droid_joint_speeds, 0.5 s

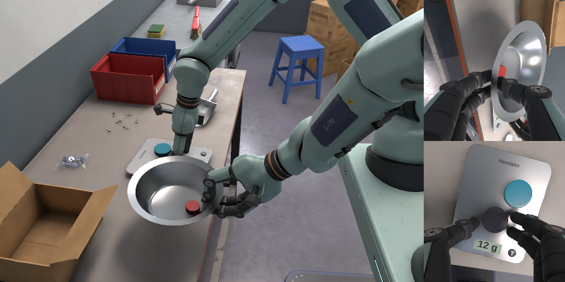R joints -21 41 -28 101 -11 35 85, 647 -223 48, 18 2 -98, -4 -100 -3, 52, tips 0 -38 176, 15 38 178, -15 34 178. L joints -24 32 11 139 68 -49 147, 534 6 115, 68 -12 -73, 71 -13 69, 0, tips 0 12 176, 15 -8 177, -15 -8 178. Torso joints 464. Camera 503 532 707, 5 -78 -62, -100 -7 0

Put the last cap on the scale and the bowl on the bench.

[-0.18, -0.13, -0.09, -0.14, -0.13, 0.46, -0.03, 0.74, 0.000, 0.003, 0.000, 0.000, -0.001, 0.000, 0.000, -0.001, 0.000, 0.00, 0.00, 0.00, 0.00, 0.00, 0.00, 0.00, 1.00, 0.000, 0.000, 0.000, 0.000, 0.000, 0.000, 0.000, 0.000, 0.000, 0.000]
